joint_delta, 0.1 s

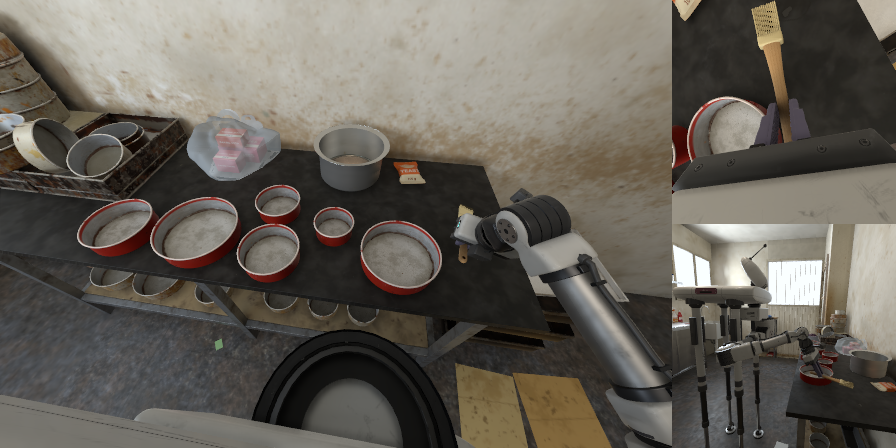R joints 106 81 -77 133 77 -81 44, 608 -245 875, 48 -6 -87, -29 -95 -10, 16. Torso joints 539. Base. Head 8 50. Camera 246 11 1326, 64 9 -77, 14 -99 0

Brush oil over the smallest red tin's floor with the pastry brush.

R458524542477556465553484 B500500500
